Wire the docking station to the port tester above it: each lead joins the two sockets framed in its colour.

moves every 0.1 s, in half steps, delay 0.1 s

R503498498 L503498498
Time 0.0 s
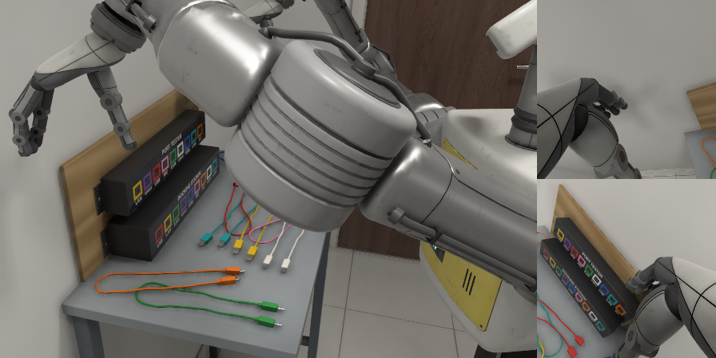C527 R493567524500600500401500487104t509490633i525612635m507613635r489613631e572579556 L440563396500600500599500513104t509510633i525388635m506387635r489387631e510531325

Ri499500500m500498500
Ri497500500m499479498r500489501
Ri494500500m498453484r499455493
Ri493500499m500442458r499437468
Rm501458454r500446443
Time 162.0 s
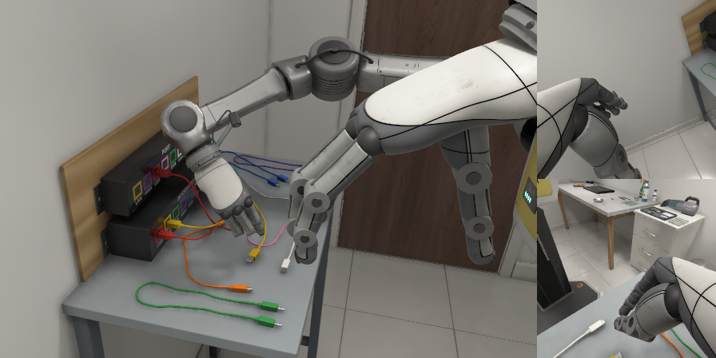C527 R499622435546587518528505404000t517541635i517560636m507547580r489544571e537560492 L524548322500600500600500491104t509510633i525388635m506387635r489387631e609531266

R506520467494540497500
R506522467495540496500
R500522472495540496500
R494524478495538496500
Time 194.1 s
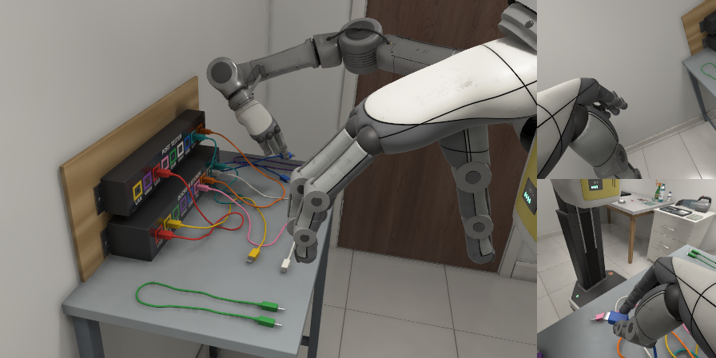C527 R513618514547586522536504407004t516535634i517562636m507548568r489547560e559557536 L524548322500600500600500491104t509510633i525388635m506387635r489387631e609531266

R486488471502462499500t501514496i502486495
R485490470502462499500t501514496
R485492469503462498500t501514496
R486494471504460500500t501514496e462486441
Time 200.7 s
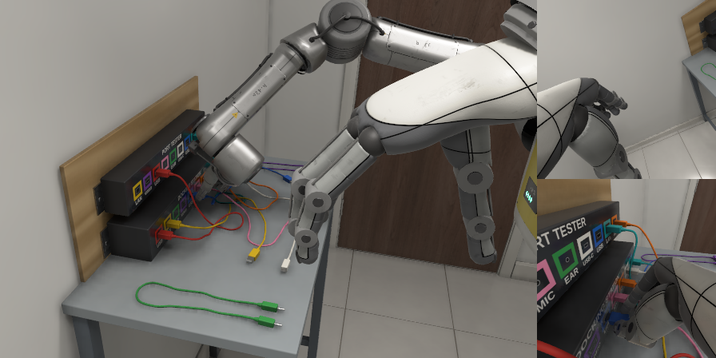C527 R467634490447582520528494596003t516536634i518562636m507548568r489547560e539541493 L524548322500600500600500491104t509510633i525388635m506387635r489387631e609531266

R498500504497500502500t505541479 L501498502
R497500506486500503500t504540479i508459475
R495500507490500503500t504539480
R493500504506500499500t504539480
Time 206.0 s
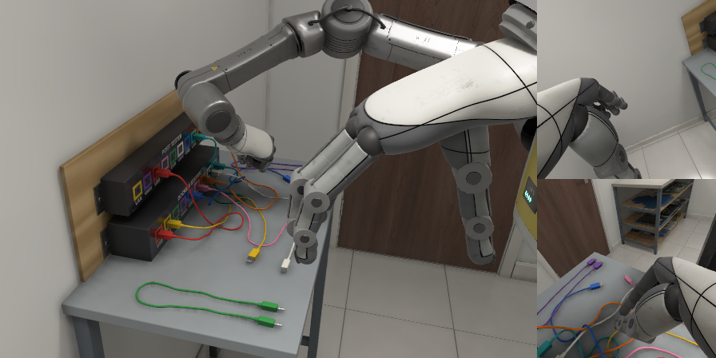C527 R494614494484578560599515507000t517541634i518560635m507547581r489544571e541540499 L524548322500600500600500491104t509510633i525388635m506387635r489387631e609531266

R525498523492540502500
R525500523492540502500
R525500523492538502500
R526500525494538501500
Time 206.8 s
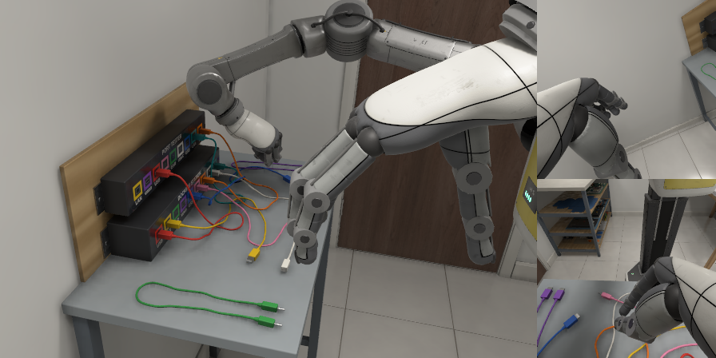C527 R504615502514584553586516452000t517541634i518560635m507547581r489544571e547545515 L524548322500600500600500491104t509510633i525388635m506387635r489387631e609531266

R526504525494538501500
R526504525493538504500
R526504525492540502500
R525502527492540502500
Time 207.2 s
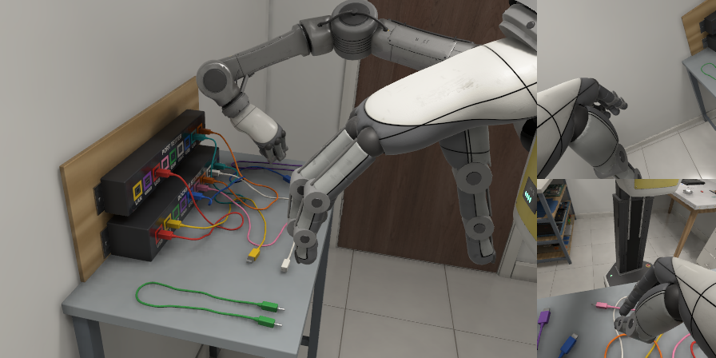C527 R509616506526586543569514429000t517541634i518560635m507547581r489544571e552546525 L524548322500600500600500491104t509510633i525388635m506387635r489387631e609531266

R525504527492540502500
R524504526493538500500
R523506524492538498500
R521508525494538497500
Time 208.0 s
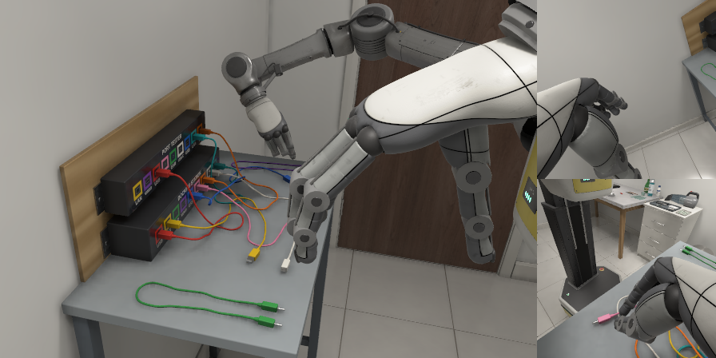C527 R518618516545588514520505402000t517541634i518560635m507547581r489544571e567550543 L524548322500600500600500491104t509510633i525388635m506387635r489387631e609531266

R519508526495538496500
R521510525495538496500
R521512525495540496500
R523514524496540498500
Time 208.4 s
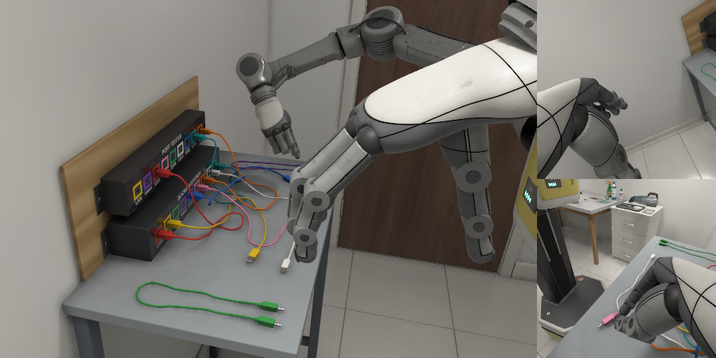C527 R522620520550587498493502400000t517541634i518560635m507547581r489544571e576552550 L524548322500600500600500491104t509510633i525388635m506387635r489387631e609531266

R523514524496540498500e549500529
R523514524496538498500e547498526
R520514523496538498500e549502525
R516514523496540498500e548504523
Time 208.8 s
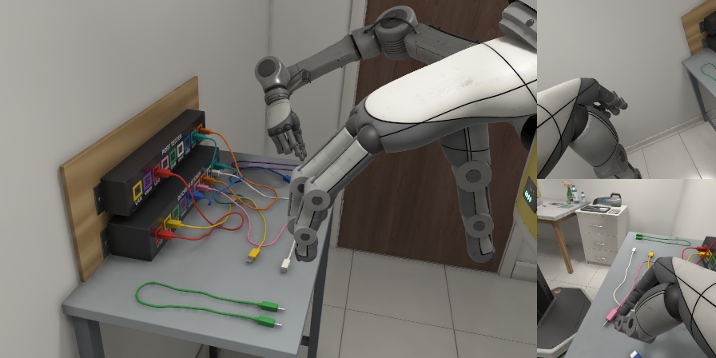C527 R526623525549585481465499406000t517541634i518560635m507547581r489544571e587552557 L524548322500600500600500491104t509510633i525388635m506387635r489387631e609531266

R508516523496540498500e540502518
R500518523497540499500
R491520521499538498500
R488522523498538497500
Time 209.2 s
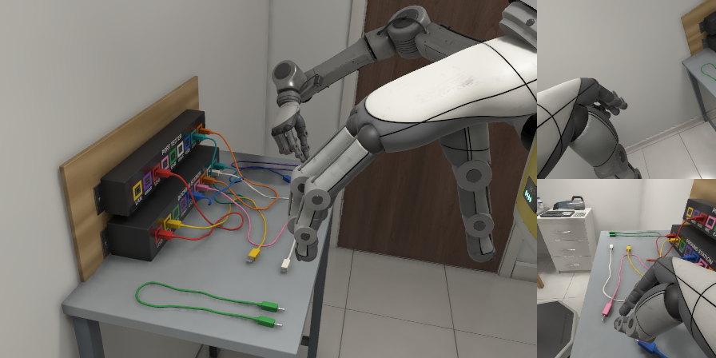C527 R527627529543584466440498420000t517541634i518560635m507547581r489544571e596552561 L524548322500600500600500491104t509510633i525388635m506387635r489387631e609531266

R487524521498536497500
R489518518499528498500
R495508507
hold
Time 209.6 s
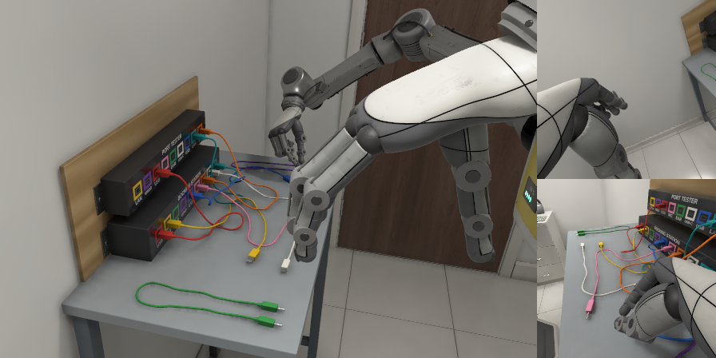C527 R524632533536582455422499437000t517541634i518560635m507547581r489544571e600554563 L524548322500600500600500491104t509510633i525388635m506387635r489387631e609531266

hold
R502498499
hold
hold
R502498496
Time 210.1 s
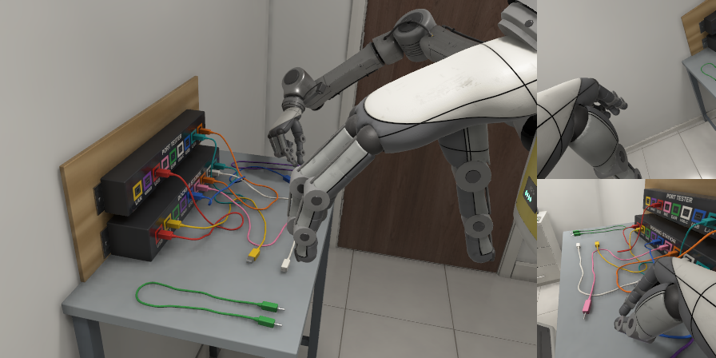C527 R524632533535582455422499438000t517541634i518560635m507547581r489544571e600554563 L524548322500600500600500491104t509510633i525388635m506387635r489387631e609531266

hold
hold
hold
R493512511500506500500
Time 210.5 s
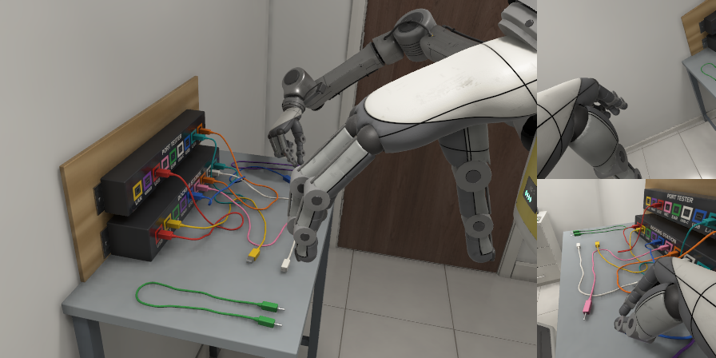C527 R524632533535582455422499438000t517541634i518560635m507547581r489544571e600554563 L524548322500600500600500491104t509510633i525388635m506387635r489387631e609531266

R482526522500512500500
R478532526499510498500
R475530526
R475524521
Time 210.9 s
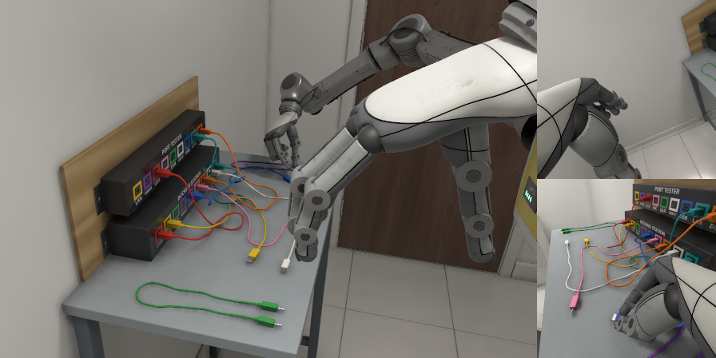C527 R520637537533582452418500442000t517541634i518560635m507547581r489544571e598558562 L524548322500600500600500491104t509510633i525388635m506387635r489387631e609531266

R477516516
R483506510
R489500504
hold
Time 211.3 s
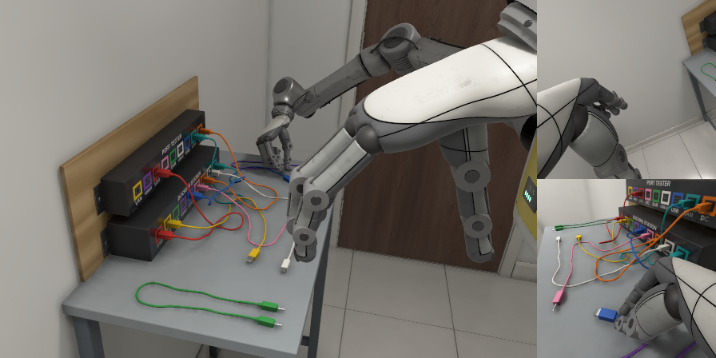C527 R515640540533582453418500442000t517541634i518560635m507547581r489544571e592563560 L524548322500600500600500491104t509510633i525388635m506387635r489387631e609531266

hold
hold
Rt499495500i499505500
R502498496t499492500i499508500
R505498493t498490500i498510500
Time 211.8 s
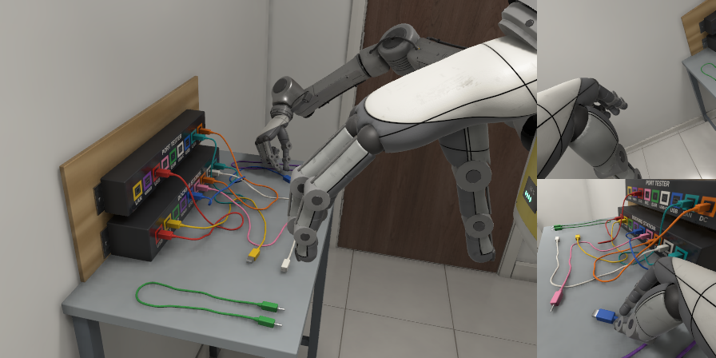C527 R515640540533582453418500442000t517539634i517563635m507547581r489544571e591563560 L524548322500600500600500491104t509510633i525388635m506387635r489387631e609531266

R506498490i499507500
R507498489
R507498489501498502500
R506498490t500499500
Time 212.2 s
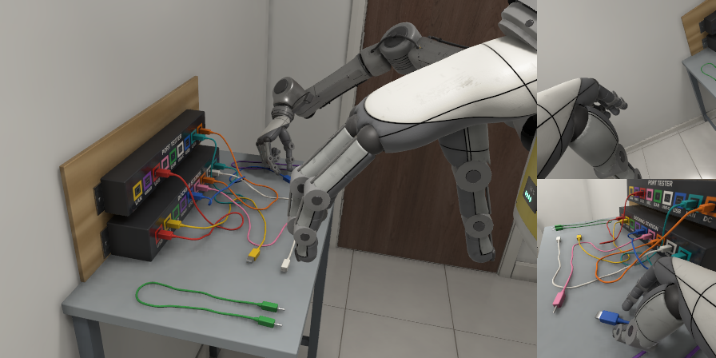C527 R516640538533582453418500442012t515530634i516571635m507547581r489544571e592562560 L524548322500600500600500491104t509510633i525388635m506387635r489387631e609531266

R506498490
R506498490502500499500
R507502489
R507508492
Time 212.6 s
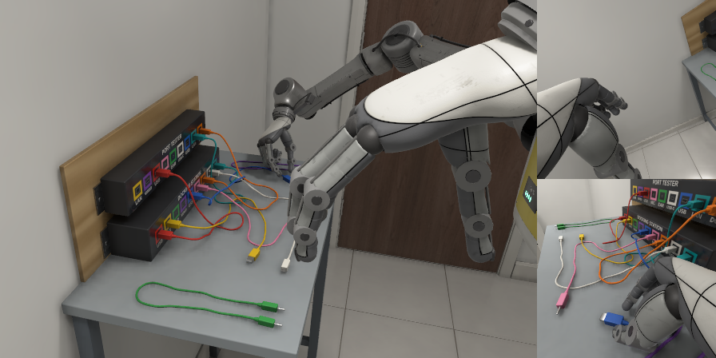C527 R516641536533582454419500442013t515530634i516571635m507547581r489544571e593561561 L524548322500600500600500491104t509510633i525388635m506387635r489387631e609531266

R507512492
R507512492
R506508494
R503504498
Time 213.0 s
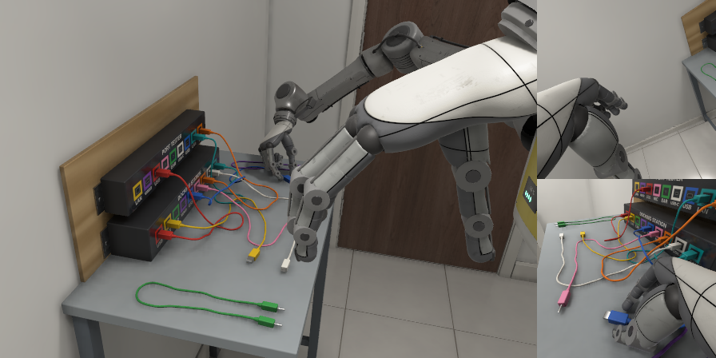C527 R517643535533582454419500442013t515530634i516571635m507547581r489544571e593562561 L524548322500600500600500491104t509510633i525388635m506387635r489387631e609531266

hold
Rt500503500i500498500
Rt501504500i500497500
hold
Rt501504500i500497500
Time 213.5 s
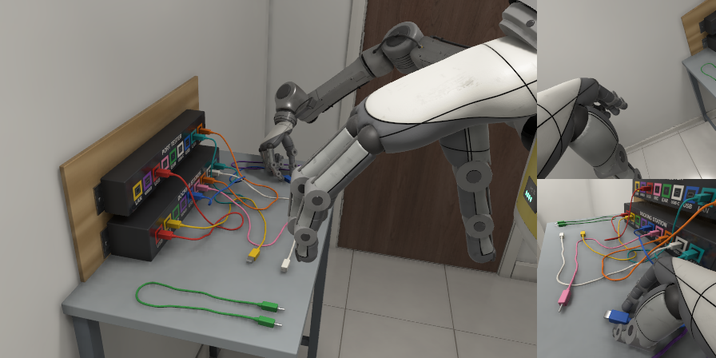C527 R518643535533582454419500442009t516532634i516568635m507547581r489544571e593562561 L524548322500600500600500491104t509510633i525388635m506387635r489387631e609531266

Rt500504500i500497500
Ri500497500
Rt501504500i501497500
Rt501505500i501496500
Ri500498500
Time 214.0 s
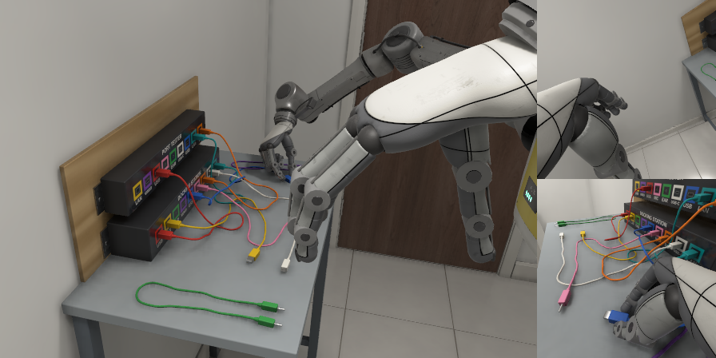C527 R517643535533582454419500442005t516535635i517565635m507547581r489544571e593562561 L524548322500600500600500491104t509510633i525388635m506387635r489387631e609531266

Rt501510497i501492497m500500498r500500499
Rt502520493i503482493m500500496r500500497
Rt503528488i505474488
R503498501t503527489m500500497r500500497
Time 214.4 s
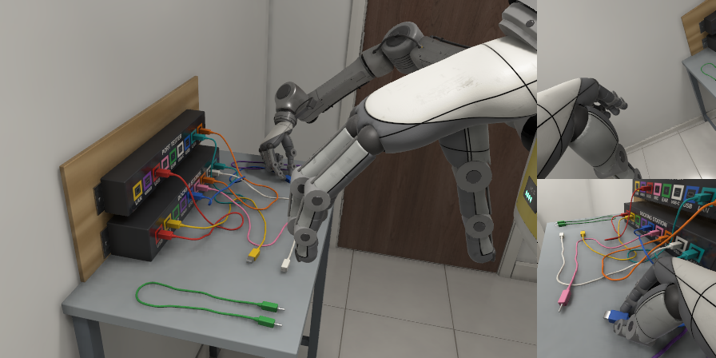C527 R517643535533582454419500442002t516537634i518564635m507547578r489544569e593562561 L524548322500600500600500491104t509510633i525388635m506387635r489387631e609531266

R502494503t503527489i505474489m500500497r500500497
R502486508t502523491i504477490m500500497r500500497
R504478516t501515495i503485495m500500497r500500497
R506476519t501511496i502488496m500500497r500501497
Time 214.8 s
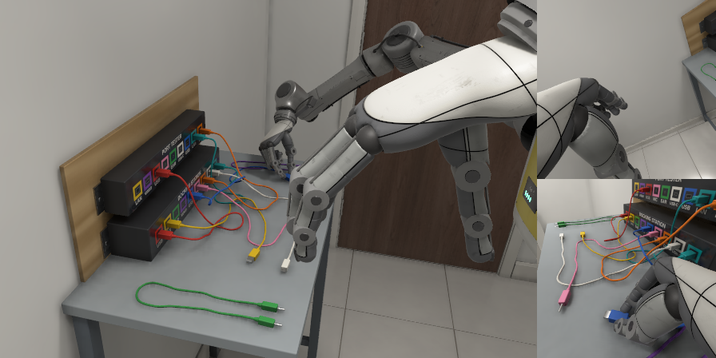C527 R517642536533582454419500442002t516538634i517564635m507547574r489544566e594562561 L524548322500600500600500491104t509510633i525388635m506387635r489387631e609531266

R506482519t501512496m500500497r500501497
R505488513t501512496m500500497r500501497
Rt501512496m500500497
Rt501512496m500500497r500501498
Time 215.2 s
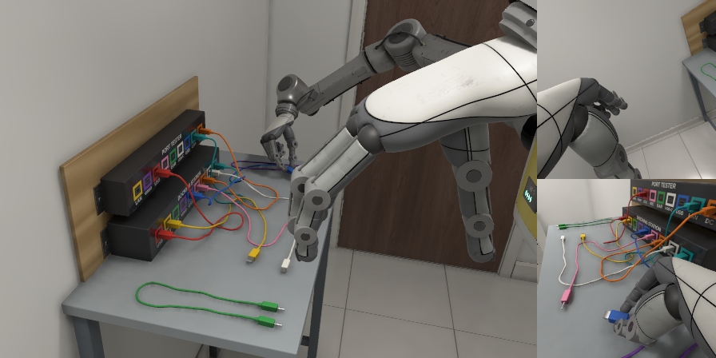C527 R518639539533582454419500442003t516537634i517564635m507548571r489545562e595560561 L524548322500600500600500491104t509510633i525388635m506387635r489387631e609531266

Rt501512496m500501498
Rt501512496m500501498r499501499
R503498498500498500500t501512496
R502496496500494500500t501512496
R505490493501488502500t501512496
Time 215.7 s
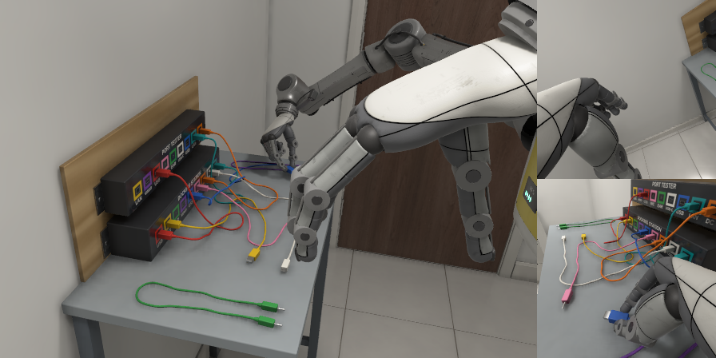C527 R519639539534582454419500441003t516537634i517564635m507549568r489546560e595560561 L524548322500600500600500491104t509510633i525388635m506387635r489387631e609531266

R509486488502480503500t501512496
R515482482502472503500t501512497
R518478478502464503500t501512497
R518476478502462503500t500514496i502487495
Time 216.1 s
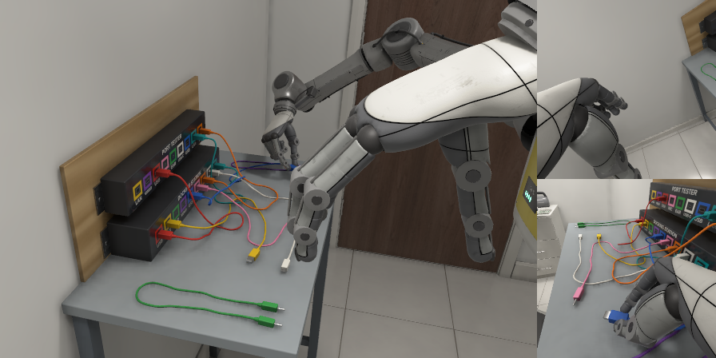C527 R521636537539584461430499429003t516537634i517564635m507549568r488546560e593560560 L524548322500600500600500491104t509510633i525388635m506387635r489387631e609531266

R518476478503462505500t501517494i503484494e471486486
R518476478503462505500t501520493i503481493
R518476478503460505500t502522492i504479492
R516476479502460503500t502525490i504476490
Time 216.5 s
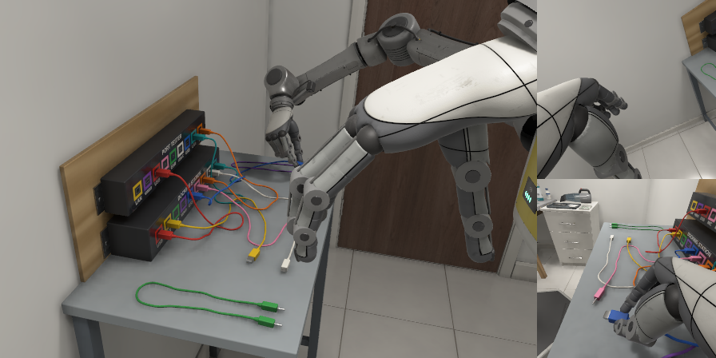C527 R524632533544586475452499412003t516537634i517564635m507549567r488546560e589556558 L524548322500600500600500491104t509510633i525388635m506387635r489387631e609531266

R510478478504462502500t503527489i505474488
R502478480505462504500t502527489
R496478481505462504500t503527489
R490478483506462503500t503527489
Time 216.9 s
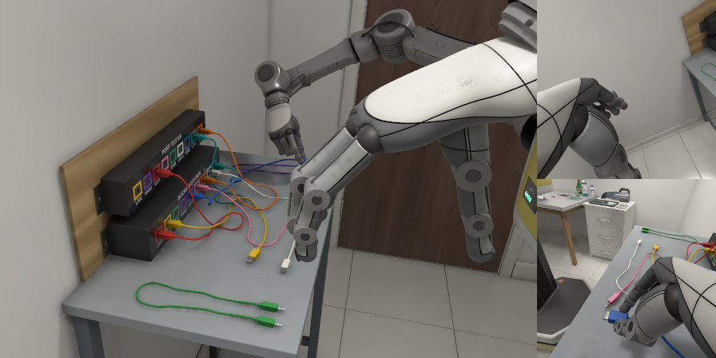C527 R526628530546588490478500402002t516537634i517563635m507549567r488546560e584554556 L524548322500600500600500491104t509510633i525388635m506387635r489387631e609531266

R488478484506462503500t502520493i503482493
R488478484507462505500t502517494i503485494r500501500
R488478484507462505500t501512496i502489496
R488480484506462503500t501512496
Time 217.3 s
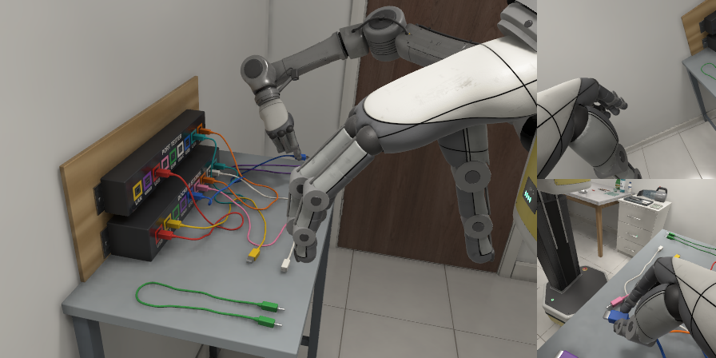C527 R523624528544590507505505400003t516537634i517564635m507549567r488547560e577552551 L524548322500600500600500491104t509510633i525388635m506387635r489387631e609531266

R487480485505460501500t501512496
R484482484507460500500t501512496
R482482485507462500500t502514496i502487496
R482484485507462500500t501512496i501488496
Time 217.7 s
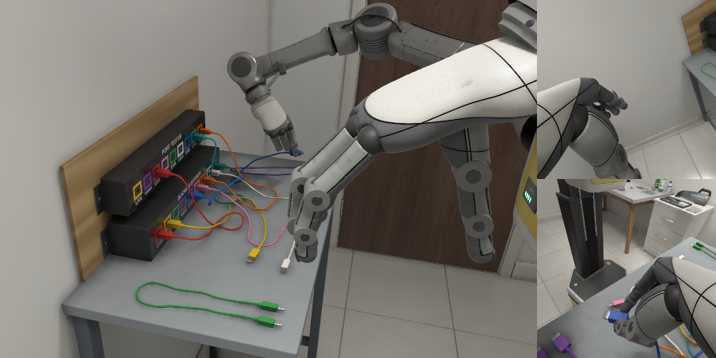C527 R519620525539589522532510406003t516537634i517564635m507549567r488547560e569550545 L524548322500600500600500491104t509510633i525388635m506387635r489387631e609531266

R480484486506462499500t501512496e455488454
R480484486508462498500t501512497i502488496
R480484486508462498500t501512497
R482484485508462498500t501512497
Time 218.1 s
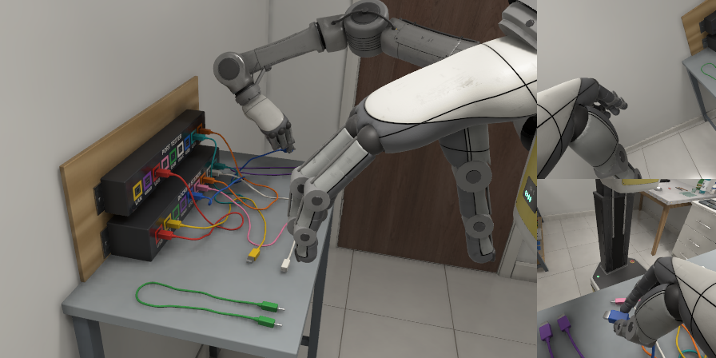C527 R515617523531588536556513418003t516537634i517564635m507549567r488547560e561547536 L524548322500600500600500491104t509510633i525388635m506387635r489387631e609531266

R482486485508462498500t501512496
R480486486508460498500t501512496
R481486488506462499500t501512496
R481484488506462499500t501514496i502486495
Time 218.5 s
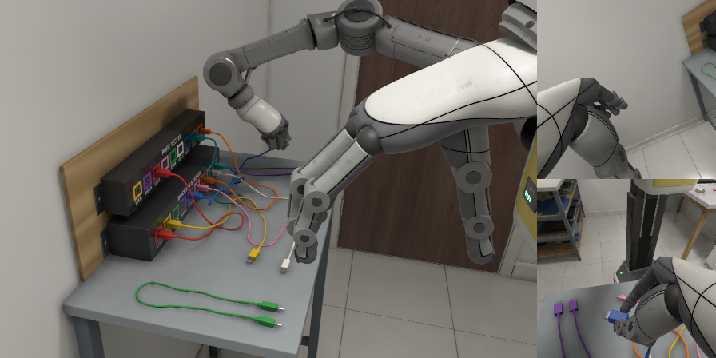C527 R510614520521585548577516438003t516537634i517564635m507549567r488547560e555544528 L524548322500600500600500491104t509510633i525388635m506387635r489387631e609531266

R483486487506462499500t501512497i502488496
R481488488508462498500t501512497
R481488488508462498500t501512496
R480488489506460499500t501512496
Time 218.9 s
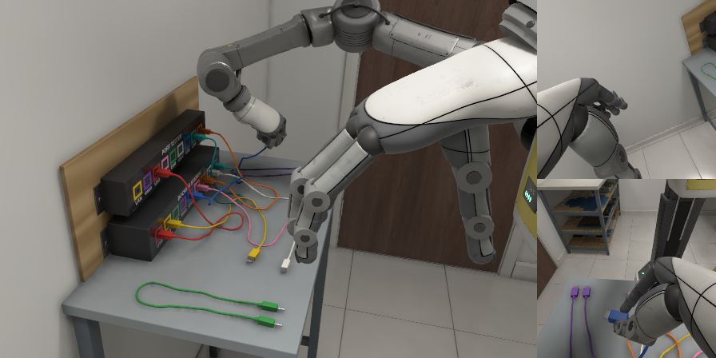C527 R505612518508583556591517462003t516537634i517564635m507549567r488547560e551541522 L524548322500600500600500491104t509510633i525388635m506387635r489387631e609531266

R480488489506460499500
R481488490507462496500
R481488490507462496500
R479488491505462497500
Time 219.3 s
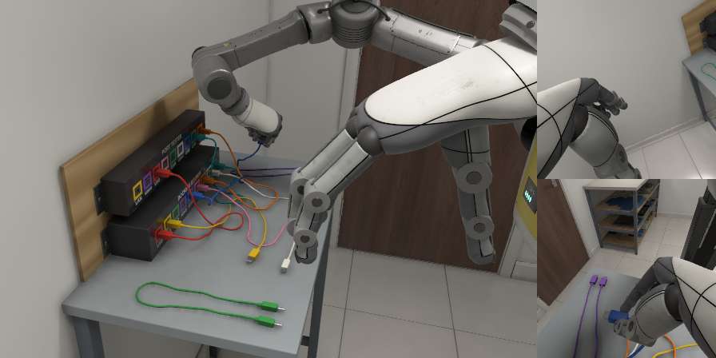C527 R499609516493580560598516489003t516537634i517564635m507549567r488547560e549538516 L524548322500600500600500491104t509510633i525388635m506387635r489387631e609531266

R478488490505462497500
R476490491504462495500
R477490492503462494500e492484470
R475490493503462494500
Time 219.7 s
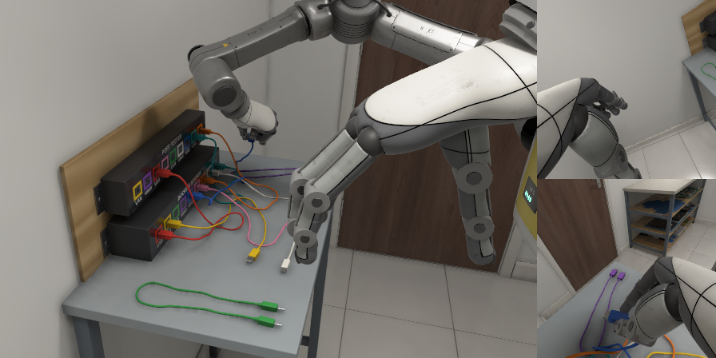C527 R494607513480579558598513517003t516537634i517564635m507549567r488547560e548534511 L524548322500600500600500491104t509510633i525388635m506387635r489387631e609531266

R475490493503462494500
R474490494503462494500
R474492494503462494500
R474492494501462495500
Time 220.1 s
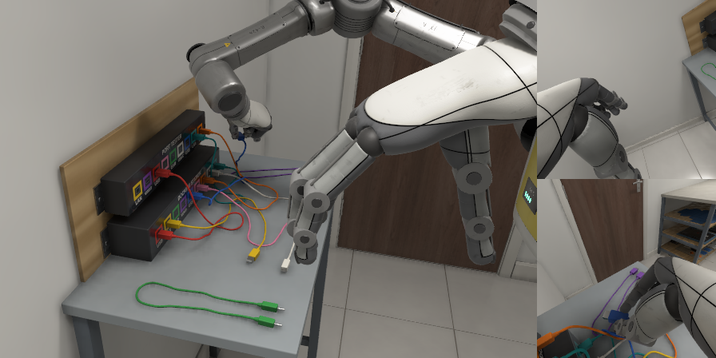C527 R487606512468579553590507543003t516537634i517564635m507549567r488547560e547531507 L524548322500600500600500491104t509510633i525388635m506387635r489387631e609531266

R475494493501462495500
R475496493502462496500
R474496494502462496500
R474496494500460496500
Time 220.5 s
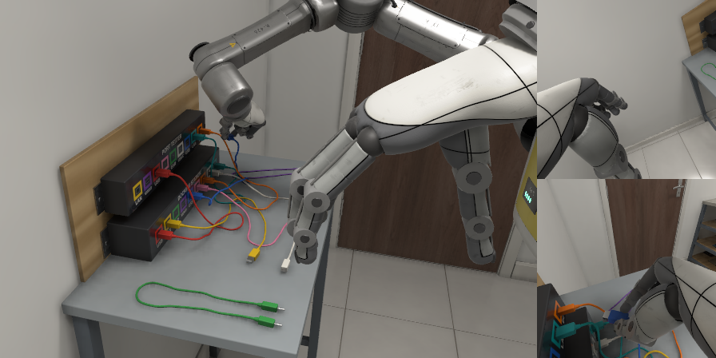C527 R481605510458579544575503566003t516537634i517564635m507549567r488547560e548528506 L524548322500600500600500491104t509510633i525388635m506387635r489387631e609531266

R475498496500460496500t501512496
R477502500501462497500t501512496
R481508504501462497500t501512496
R483514507501462497500t502515495i502485494
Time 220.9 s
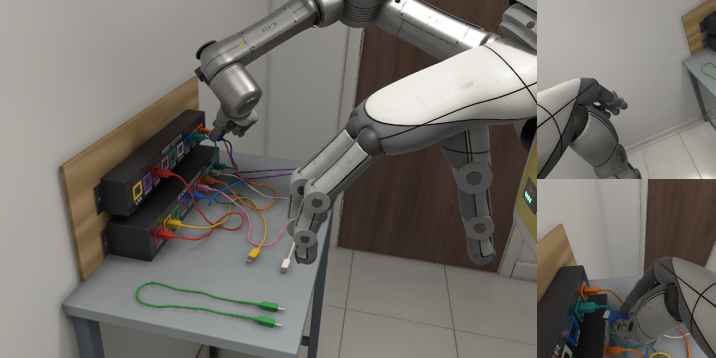C527 R475605508450580532554500584003t516537634i517564635m507549567r488547560e549525507 L524548322500600500600500491104t509510633i525388635m506387635r489387631e609531266

R484516512499464498500t502518494i503482493
R484516512499468498500t502521493i503480492
R482514513499476498500t503523491i504478490
R479512512499484498500t503526490i504475489
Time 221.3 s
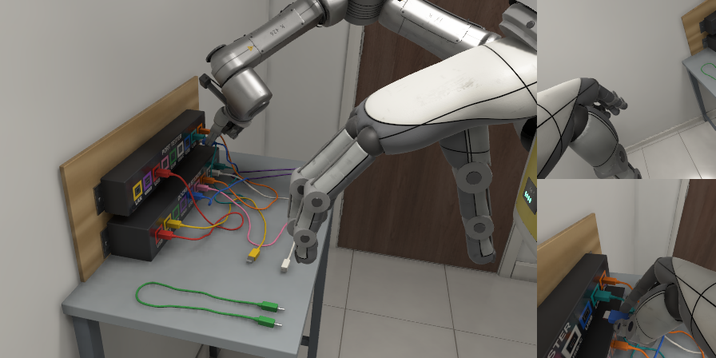C527 R470609509445582519532499595003t516537634i517563635m507549567r488547560e552525512 L524548322500600500600500491104t509510633i525388635m506387635r489387631e609531266

R478506510t502518494i502482493
R485502506t501512497i499488496
hold
R501498502t502512496i502488496
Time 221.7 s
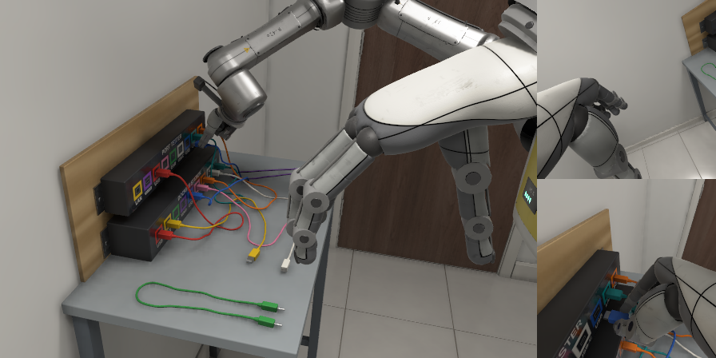C527 R466611511445582516527499596003t516537634i517564635m507549567r488547560e552527513 L524548322500600500600500491104t509510633i525388635m506387635r489387631e609531266

hold
hold
hold
hold
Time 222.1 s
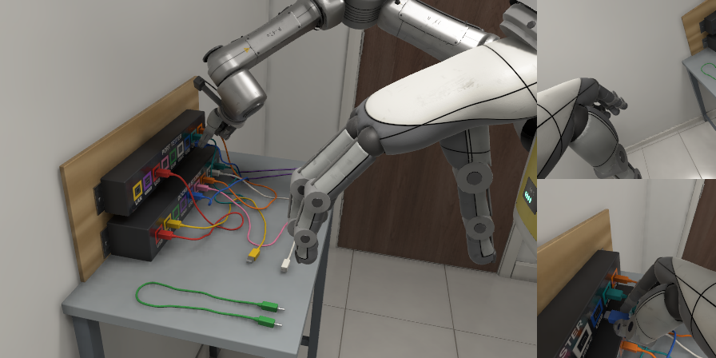C527 R466610511445582516527500596003t516537634i517564635m507549567r488547560e552527513 L524548322500600500600500491104t509510633i525388635m506387635r489387631e609531266

R502500503
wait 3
R499500503
R498500504
hold
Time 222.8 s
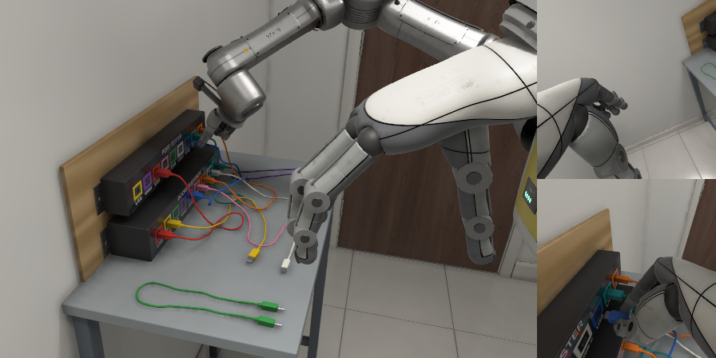C527 R466611511445582516527500596003t516537634i517564635m507549567r488547560e551527513 L524548322500600500600500491104t509510633i525388635m506387635r489387631e609531266

R501498502
hold
hold
R498498504
R494498506
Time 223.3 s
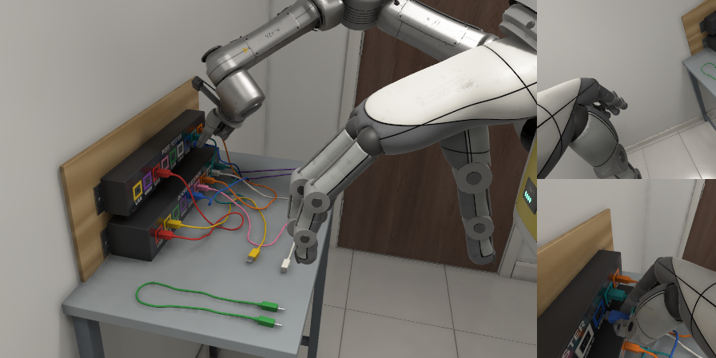C527 R465611511445582516527500596003t516537634i517564635m507549567r488547560e551527513 L524548322500600500600500491104t509510633i525388635m506387635r489387631e609531266

R491500505
R491500505
R494498506495498503500
R496498505493498504500
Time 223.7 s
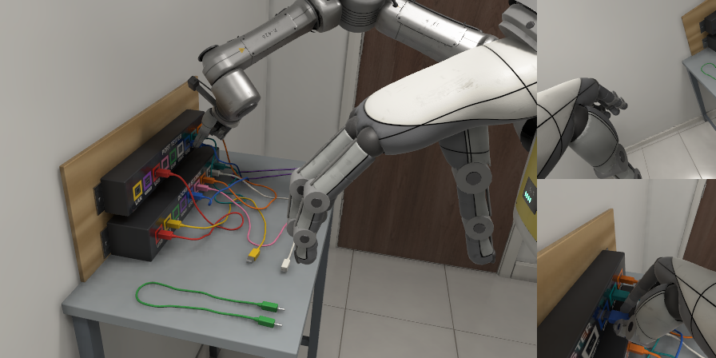C527 R463611512445582516527500596003t516537634i517564635m507549567r488547560e550529512 L524548322500600500600500491104t509510633i525388635m506387635r489387631e609531266

R498498504501500502500t501513496i502486495
R496498500512500498500t502516495i503484494
R495498499512500498500t502519493i503481492
Rt503522492i504479491
